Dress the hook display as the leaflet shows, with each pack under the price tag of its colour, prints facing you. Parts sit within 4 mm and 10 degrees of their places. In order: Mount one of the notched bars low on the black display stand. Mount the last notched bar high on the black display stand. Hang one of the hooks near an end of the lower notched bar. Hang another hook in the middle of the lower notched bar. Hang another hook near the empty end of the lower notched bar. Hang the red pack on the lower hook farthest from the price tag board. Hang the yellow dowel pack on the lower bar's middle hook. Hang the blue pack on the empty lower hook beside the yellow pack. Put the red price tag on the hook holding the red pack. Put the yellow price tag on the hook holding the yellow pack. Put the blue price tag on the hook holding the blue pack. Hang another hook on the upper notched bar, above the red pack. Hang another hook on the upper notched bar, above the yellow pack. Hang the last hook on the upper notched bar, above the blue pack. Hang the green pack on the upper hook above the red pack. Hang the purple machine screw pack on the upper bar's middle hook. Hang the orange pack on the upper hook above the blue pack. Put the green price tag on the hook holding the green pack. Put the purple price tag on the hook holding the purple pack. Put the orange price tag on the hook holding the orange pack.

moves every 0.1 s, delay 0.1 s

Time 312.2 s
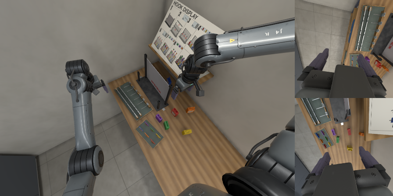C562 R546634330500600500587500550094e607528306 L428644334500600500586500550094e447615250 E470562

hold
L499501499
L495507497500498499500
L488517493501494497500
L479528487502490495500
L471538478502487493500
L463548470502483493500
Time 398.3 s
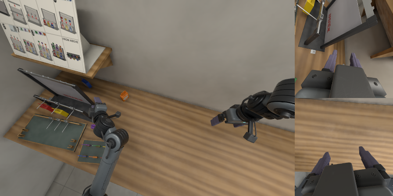C562 R592633286500600500600500492094e627527231 L427644322450541576539432562044e444653209 E504562

L502509516502502502500e504500499
L503515528498503505500e505500512
L504520540493504509500
L501522548488504513500
L497523549482504515500
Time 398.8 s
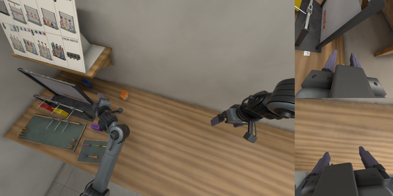C562 R595637282500600500600500493094e631531227 L431656334448541575551444565044e450656216 E504562

L488522546479503516500
L480520544478502515500
L470519539478501514500
L462518534478500512500
L457518529482498507500e485477545
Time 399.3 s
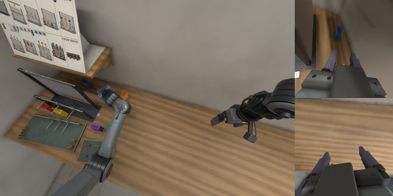C562 R592633286500600500600500493094e627527231 L417663360438551560562485577044e446642250 E504562

L455518525487497502500
L455518522492497499500
L459517521497498497500
L469513517499498498500
L479508511
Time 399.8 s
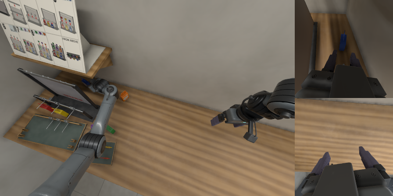C562 R592633286500600500600500493094e627527231 L393672374434559547558501581044e439631266 E504562

L490505506501500500500
L496503502
hold
L499500500
hold
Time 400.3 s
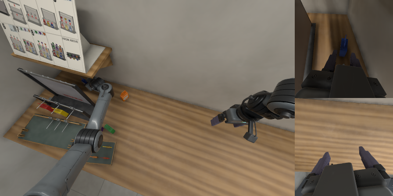C562 R592633286500600500600500492094e627527231 L390673376434559547558500581044e437630268 E504562

hold
hold
L502497499499498501500
L503495498499497503500
L503496499
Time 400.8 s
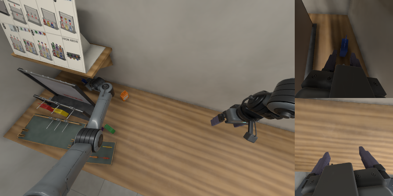C562 R592633286500600500600500492094e627527231 L390672376432558545556502583044e438629269 E504562

L501499499500499501500
hold
hold
hold
R500497500e500497500 L500501499e500496501
